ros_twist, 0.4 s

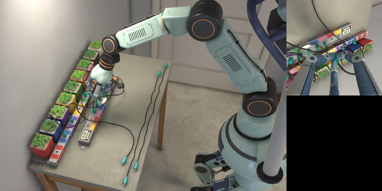R 603 62 998, 32 31 -90, 68 59 45, 7, tips 0 -9 143, 12 7 144, -11 6 144. Base. Camera 214 810 1909, 16 -65 -74, -97 -23 0

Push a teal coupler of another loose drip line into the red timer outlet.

twist: {linear: {x: 0.028, y: 0.062, z: -0.109}, angular: {x: 0.07, y: -0.09, z: -0.12}}
gripper: {position: 0.026}
thumb: {thumb_x: 0.000, thumb_y: 0.006, thumb_z: -0.005}
index: {index_x: -0.008, index_y: -0.002, index_z: -0.008}
middle: {middle_x: 0.005, middle_y: -0.002, middle_z: -0.008}
cmd_vel: {linear: {x: 0.000, y: 0.000}, angular: {z: 0.000}}
